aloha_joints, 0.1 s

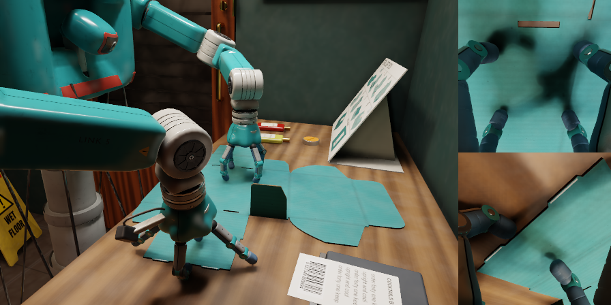R joints 45 56 -65 97 77 -64 -45, 426 -257 6, -1 24 -97, -1 97 24, 46, tips 0 -29 111, 96 0 108, 0 30 111, -95 0 110. L joints 63 21 -74 77 66 -80 -66, 454 59 18, 0 -1 -100, 69 72 0, 88, tips 0 52 124, 49 0 124, 0 -50 124, -50 0 123. Torso joints 481. Base. Camera 563 -654 340, -19 92 -35, 98 20 1
[1.097, 0.364, -1.290, 1.348, 1.150, -1.391, -1.149, 0.70, 0.000, 0.052, 0.124, 0.049, 0.000, 0.124, 0.000, -0.050, 0.124, -0.050, 0.000, 0.123, 0.781, 0.973, -1.132, 1.686, 1.338, -1.115, -0.782, 0.36, 0.000, -0.029, 0.111, 0.096, 0.000, 0.108, 0.000, 0.030, 0.111, -0.095, 0.000, 0.110, 0.481, 0.000, 0.000, 0.000]

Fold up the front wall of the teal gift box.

[1.080, 0.348, -1.299, 1.310, 1.138, -1.367, -1.168, 0.76, 0.000, 0.055, 0.123, 0.054, 0.000, 0.123, 0.000, -0.054, 0.123, -0.055, 0.000, 0.123, 0.784, 0.956, -1.137, 1.677, 1.330, -1.115, -0.775, 0.36, 0.000, -0.030, 0.111, 0.096, 0.000, 0.109, 0.000, 0.029, 0.111, -0.097, 0.000, 0.108, 0.480, 0.000, 0.000, 0.000]
